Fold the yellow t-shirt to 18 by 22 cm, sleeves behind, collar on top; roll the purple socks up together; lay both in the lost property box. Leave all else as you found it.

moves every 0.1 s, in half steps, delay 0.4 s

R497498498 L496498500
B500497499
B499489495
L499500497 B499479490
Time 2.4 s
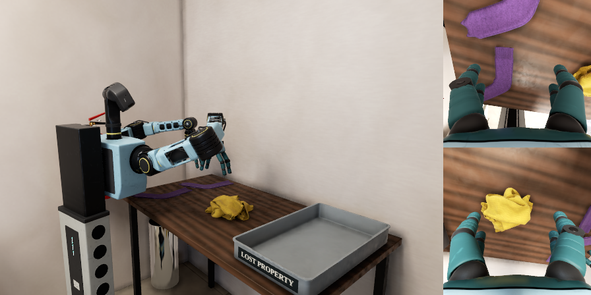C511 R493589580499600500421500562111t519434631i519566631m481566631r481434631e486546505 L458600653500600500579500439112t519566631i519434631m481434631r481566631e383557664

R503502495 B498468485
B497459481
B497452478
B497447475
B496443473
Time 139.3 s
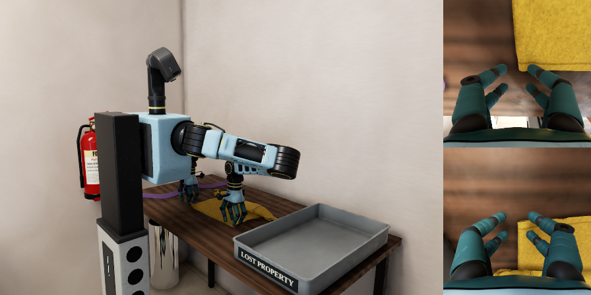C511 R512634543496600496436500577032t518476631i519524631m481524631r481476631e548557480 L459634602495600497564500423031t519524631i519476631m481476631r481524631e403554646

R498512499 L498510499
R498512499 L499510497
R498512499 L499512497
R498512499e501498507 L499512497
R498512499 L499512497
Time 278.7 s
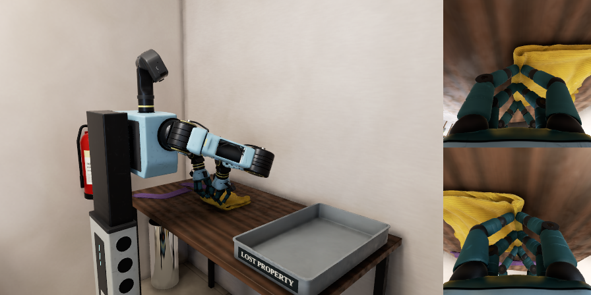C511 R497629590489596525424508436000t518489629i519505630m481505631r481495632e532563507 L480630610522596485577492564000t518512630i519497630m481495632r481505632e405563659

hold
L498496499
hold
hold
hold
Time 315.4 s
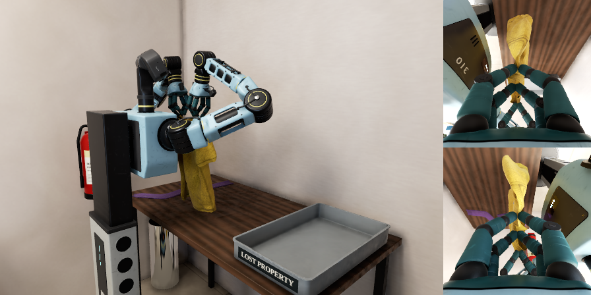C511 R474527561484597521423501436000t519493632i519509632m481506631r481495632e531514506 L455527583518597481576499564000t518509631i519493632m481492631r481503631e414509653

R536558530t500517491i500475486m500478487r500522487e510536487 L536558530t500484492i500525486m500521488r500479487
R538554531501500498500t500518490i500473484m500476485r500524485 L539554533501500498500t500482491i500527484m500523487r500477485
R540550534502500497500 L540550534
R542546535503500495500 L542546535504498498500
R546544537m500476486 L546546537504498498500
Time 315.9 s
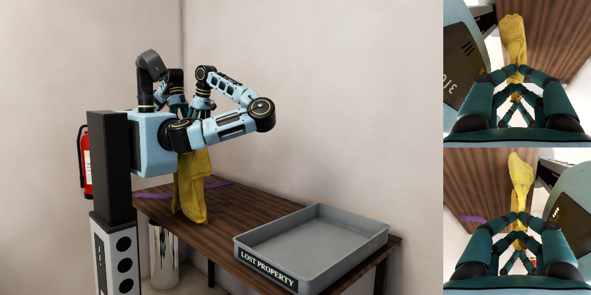C511 R476541562481597518423496436000t519493632i519508632m481506631r481495631e533522505 L457540584514597478577503564000t518509631i519493632m481492631r481503631e413516656

R547544538 L546544537505500496500
R548546537504500498500 L546546537
R547546536505500496500 L545546539503500495500
R545548535 L543548538
R544548536503502495500 L544548536503498495500
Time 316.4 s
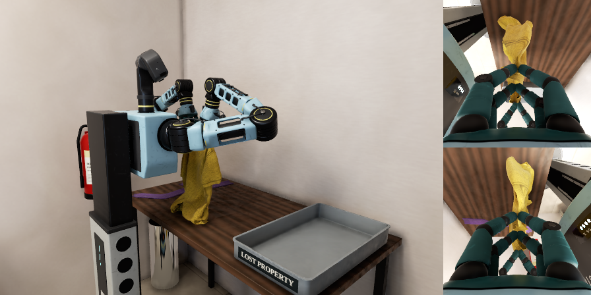C511 R485552570482597518424498436000t519493632i519508632m481505631r481495631e535529503 L466552592515597479577502564000t518509631i519493632m481492631r481503631e413524659

R542550535503502495500e502520501 L542550535
R542550535503500495500e502518501 L542550535505500496500
R542550535503500495500 L542550535
R542550535 L542550535
R542550535505500496500 L542550535503498495500
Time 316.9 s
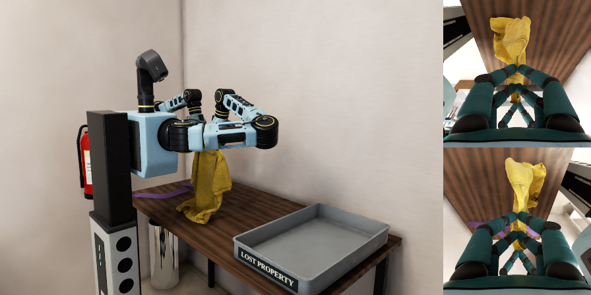C511 R495562578483597520423500436000t519493632i519508632m481505631r481495631e536536503 L476562601517597480577499564000t518509631i519493632m481492631r481503631e413531660

R543550534 L542552535
R543552534505502496500 L542550535503500495500
R543552534503502495500 L542550535503500495500
R542552535 L542550535
R542550535503500495500 L542552535
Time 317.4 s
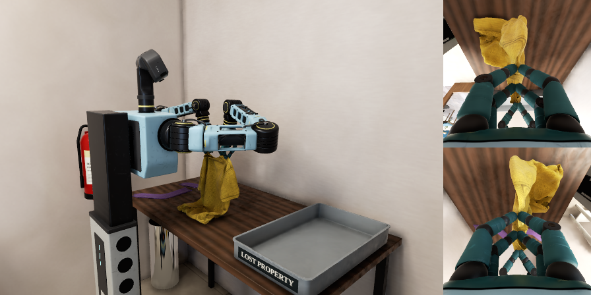C511 R505574586485597521424503435000t519493632i519508632m481505631r481495631e536541505 L486574609518597482577497564000t518509631i519493632m481492631r481503631e414537661

R542552535 L542552535505500496500
R543552534505500496500 L542552535
R543552534 L542552535505498496500
R543552534505502496500 L543552534503498495500
R542550535 L542552535
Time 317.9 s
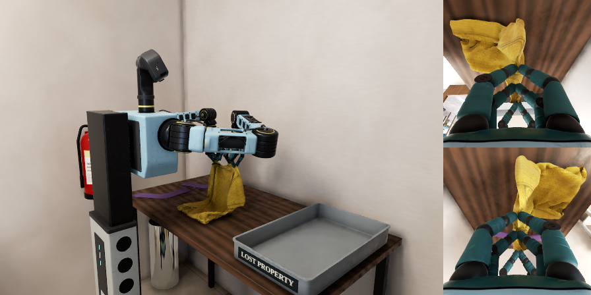C511 R514586594487597523424505436000t519493632i519508632m481505631r481495631e536546507 L495586617520596483577495564000t518509631i519493632m481492631r481503631e416542660

R542550535503502495500e496512523 L540552534503500495500
R542550535503500495500 L542550535503500495500
R543550534504500493500 L540550534503500495500
R541552533 L541550533503500495500
R541552533505502496500 L541552533505498496500
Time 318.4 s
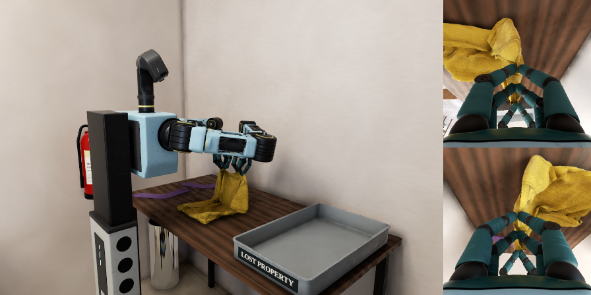C511 R524598602489596524424507436000t519493632i519508632m481505631r481495631e535551512 L505598625522596485577492564000t518509631i519493632m481492631r481503631e419547658

R540554534505502496500 L541552533505498496500
R541554533505502496500 L541554533506498494500
R541554533506500494500 L539554533504500493500
R540554532 L539554533504500493500
R538556531504500493500 L537556532504500493500
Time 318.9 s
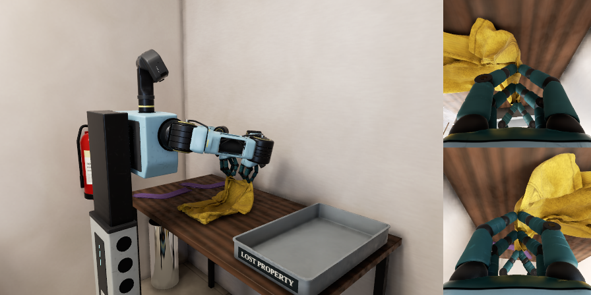C511 R533610610491596526424511436000t519493632i519508632m481505631r481495631e534554518 L514609632524596487577489563000t518509631i519493632m481492631r481503631e424552655

R538556531507502492500 L538556531507500492500
R536556530508502491500 L536558530507498492500
R534556529507502492500 L534556529507498492500
R528544523504500493500 L528546523507498492500
R519532515504500493500 L520532518
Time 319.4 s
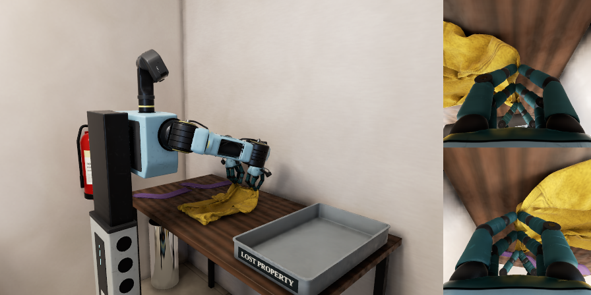C511 R542622617494596528425514436000t519493632i519508632m481505631r481495631e530559526 L523622640527596489576485563000t518509631i519493632m481492631r481503631e431557650

R511516509 L510516510
hold
Rt500514494i500479490m500483491r500518491 Lt500487494i500520490m500516492r500484491
R498498499t500510496i500485494m500488495r500512495 Lt500491496i500514493m500511495r500489494
L498498499501500498500
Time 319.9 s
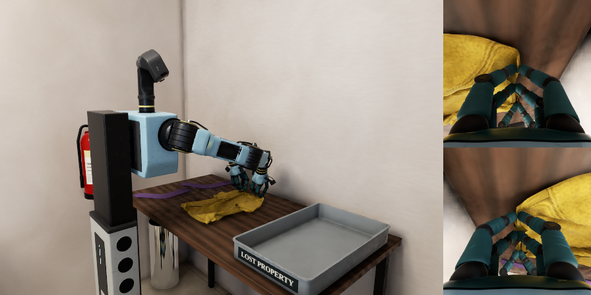C511 R548633623498595532425520436000t519493632i519508632m481505631r481495631e526564533 L529633645531595493576480562000t518509631i519493632m481492631r481503631e437562643

Rr500512494
Rm500488494
L497498498r500489494
hold
hold
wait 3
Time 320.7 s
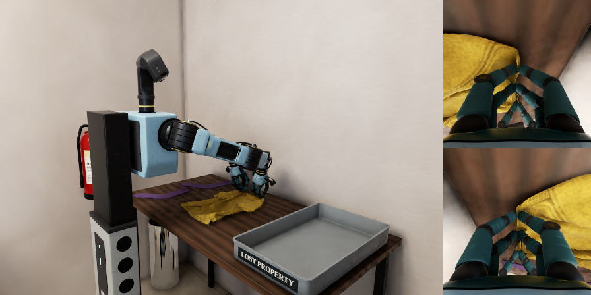C511 R549634623499595533425521437000t519493632i519509632m481506631r481495632e525564534 L530633645532594493575479563000t518509631i519493632m481492631r481503631e437563642

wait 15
R503498502504500498500 L503498502502500497500
R509496508506500494500 L510496506504500493500
R518496513508500491500 L516496512508500491500
R522496517511502488500 L522496517511500488500
R527496518513502485500 L526496519513500485500
R528496520514500483500 L529496519514500483500
R529494519514500483500 L528496520514500483500
R528494520514500483500t500512495i500483492m500485493r500515493 L526498519513500482500t500489495i500517492m500513494r500486493
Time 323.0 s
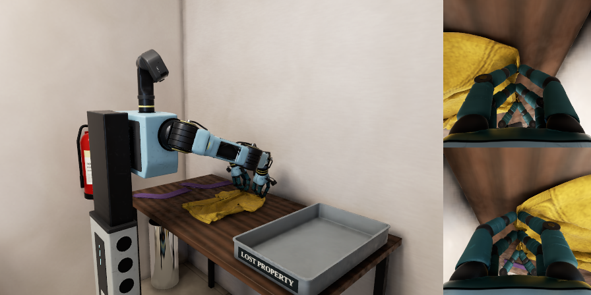C511 R551633625502593536426526438000t519493632i519509632m481506631r481495632e525565534 L532633647536593496574474562000t518509631i519493632m481492631r481503631e438563642

R529496519514500483500t500513494i500480490m500483491r500517491 L526496519513500482500t500487494i500519490m500516492r500484491
R526496519513500485500t500515492i500478488m500481489r500519489 L526496519513500482500t500486494i500521489m500518491r500482490
R522496515511502485500t500516492i500476487m500479488r500521488e495498513 L522496515512500486500t500487494i500519490m500515492r500484491
R516496512509502489500t500518491i500474485m500477486r500523486 L515498511508498491500t500486493i500521489m500518491r500482490
Rt500516492i500476487m500479488r500521488 L507498504506498494500t500487494i500519490m500515492r500484491
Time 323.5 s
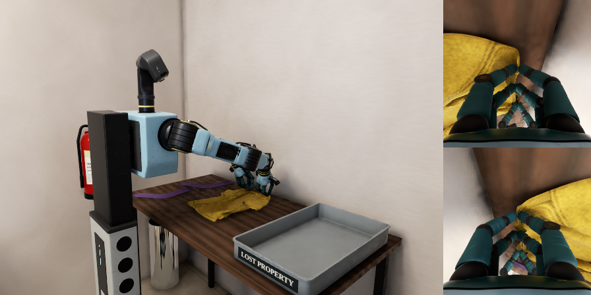C511 R558633630513588545430540441000t519493632i519509632m481506631r481495632e525565534 L539633652546588505570460558000t518509631i519493632m481492631r481503631e439563640

Rt500511495i500483492m500486493r500514493 Lt500490496i500514493m500511495r500489494
Rt500510495i500485493m500488494r500512494
hold
hold
hold
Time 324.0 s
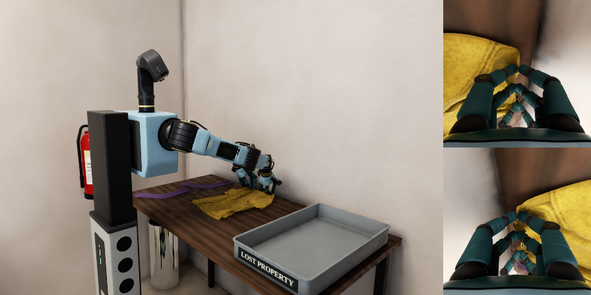C511 R562632633520584551433550445000t519493632i519508632m481505631r481495631e524565536 L543632655553584511567450556000t518509632i519493632m481492631r481503631e441564638

Rt500510496
L494498499
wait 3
R489486491499500502500 L488486493496500502500
R478474485495500504500 L478474485495500504500
R467458477492500509500 L466458479493502508500
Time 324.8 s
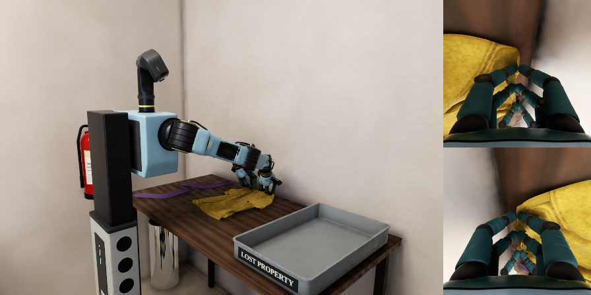C511 R562632633520584551433550445000t519493632i519508632m481506631r481495632e524565536 L543632655554584511566450556000t518509632i519493632m481492631r481504631e440564639

R457448471490498513500t500512495i500483492m500486493r500515493 L457446471491502511500t500489495i500517492m500513494r500486493
R452440468489498515500t500513494i500480490m500483491r500517491 L452440468488502514500t500487494i500519490m500515492r500484491
R450438467488498514500t500515493i500478489m500481490r500519490 L452436468487500515500t500486493i500521489m500518491r500481490
R451438465488500514500t500516492i500476487m500479488r500521488 L452438468487500515500t500484492i500523487m500520489r500479488e479464529
R453438464488500514500t500518491i500474485m500477487r500523486 L452436468488500516500t500483492i500525486m500522488r500477487
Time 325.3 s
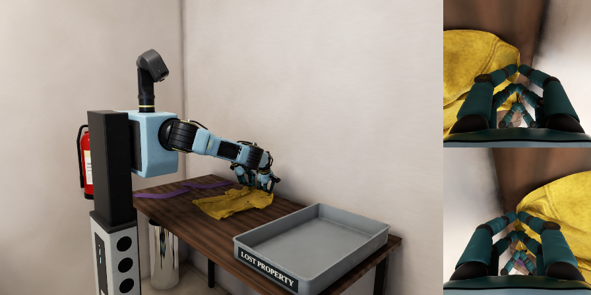C511 R559628630518586548431546444000t519493632i519508632m481506631r481495632e526564533 L540628653551586509568454557000t518509632i519493632m481492631r481504631e437562643

R452438463489500515500t500518490i500473484m500476485r500524485e516468477 L453438466489502515500t500482491i500527485m500523487r500477486
R453438464490498513500 L454436463491502511500
R452438463491498511500 L454436463492502509500
R454438463492498509500 L453436464492500509500
R453436464493500508500 L453436464492500509500
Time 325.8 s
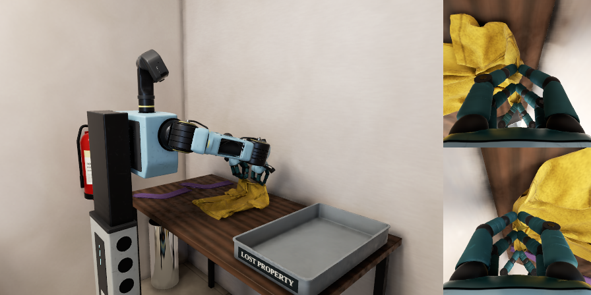C511 R549615623509591541428535440000t519493632i519508632m481505631r481495631e531558525 L529615645542591501572466560000t518509631i519493632m481492631r481503631e431554651

R455436465493500508500 L455434465493500508500
R455434465493500508500 L455434465493500508500
R456436464493500508500 L457434466493500508500
R455434465493498508500 L456436464493502508500
R456436464493498508500 L455436465493502508500
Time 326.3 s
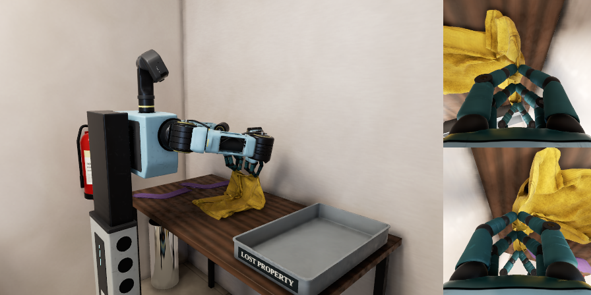C511 R539601615503593536426527438000t519493632i519508632m481505631r481495631e534552518 L520601638536593496574474562000t518509631i519493632m481492631r481503631e425548656

R453436464493498508500 L455436465495500509500
R453438464493500508500 L455436465495500509500
R453438464493500508500 L454436463493500508500
R454438463493500508500e503470490 L453438462493500508500
R453440462492500509500 L453438462493502508500
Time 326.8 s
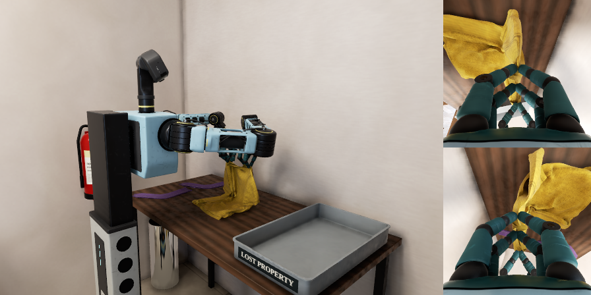C511 R530588607499595533425521437000t518493632i519508632m481505631r481495631e535547514 L511587630532594492575480563000t518509631i519493632m481492631r481503631e421542658

R451440461492500509500 L453440462495502509500
R448440461 L451440461495500509500
R449442460494498506500 L451442461496500507500
R449444460494498506500 L449442460494500506500
R449446460 L448444459
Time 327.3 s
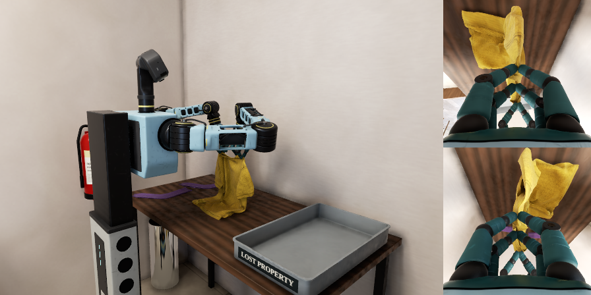C511 R520575599494596528424514437000t518493632i519508632m481505631r481495631e536541510 L501574622527596488576487563000t518509631i519493632m481492631r481503631e417537659

R448446459496500507500 L448444459494500506500
R446446458 L448446459
R446446458494500506500 L448446459496502507500
R446448458e497470494 L446448458
R446450458494498506500 L447450456497500505500e493470496
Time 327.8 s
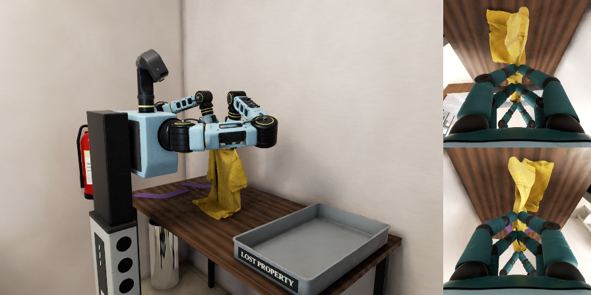C511 R510562590490596525424509436000t518493632i519508632m481505631r481495631e536536508 L490562613523596485576491564000t518509631i519493632m481492631r481503631e415531660

R444450457 L445450455495500504500e494470494
R443452454496500507500 L445452455494500506500e494470494
R443454454494500506500 L443452454494502506500
R443456454 L443456454
R441458455495498504500 L442458453497500505500i500527484
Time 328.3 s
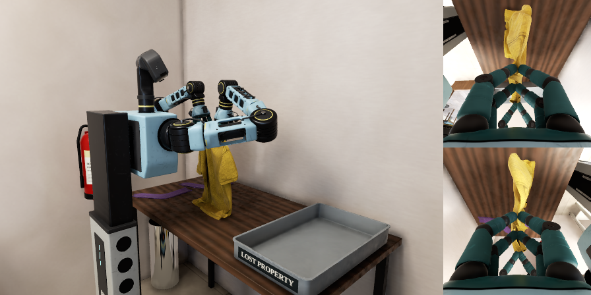C511 R499551581487597523423505436000t518493632i519508632m481505631r481495631e535531506 L479551604520596483577495564000t518509631i519493632m481492631r481503631e413526659

R438462451497498505500 L440462452497500505500
R436466450497500505500 L436466450497500505500
R437468448497500505500 L436468450495502504500
R438466451495500504500e490468497 L438466451
R446456458495498504500 L446454458495500504500
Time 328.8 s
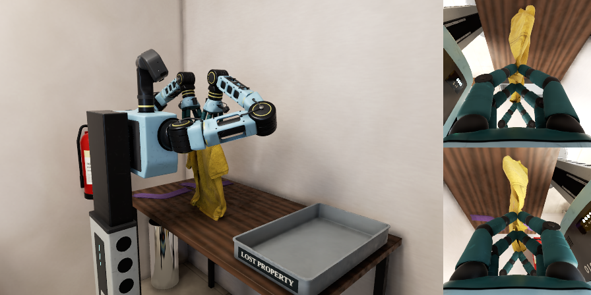C511 R487542571484597520423501436000t518493632i519508632m481505631r481495631e534525505 L467541594517597480577499564000t518509631i519493632m481492631r481503631e412519658

R455446465 L455444465
R468446475498498503500 L470446476
R481456485 L483458486
R491474492 L492474493
Rt500516492i500476487m500480488r500521488 Lt500487494i500520489m500516492r500483491
